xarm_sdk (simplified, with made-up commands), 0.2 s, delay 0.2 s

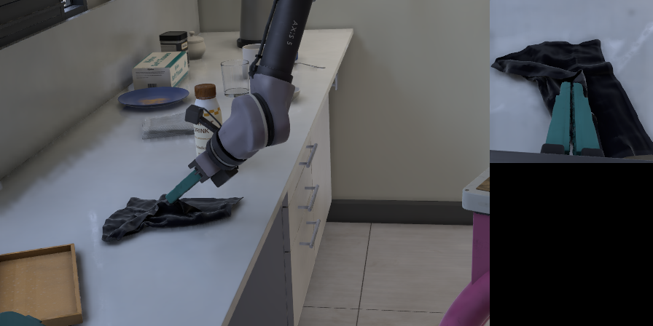R 881 131 873, 76 6 -64, 11 -99 3, 3. Camera -44 1128 1394, 57 -75 -33, -81 -59 -6
arm.set_servo_cartesian([880.7, 130.9, 873.5, 177.1, -49.8, 8.5])
arm.set_gripper_position(27)

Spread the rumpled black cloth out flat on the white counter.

arm.set_servo_cartesian([839.4, 144.8, 902.9, 168.6, -47.7, 27.1])
arm.set_gripper_position(55)
